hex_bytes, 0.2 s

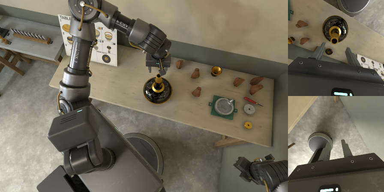R 402 881 -40, 0 100 0, 74 0 -67, 34. L 32 757 425, 0 100 1, -100 0 8, 65. Base. Camera 1098, -5 93 35, 100 5 0

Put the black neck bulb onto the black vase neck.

8097FA80480780E802B108028097FE80080080069595080C8E3
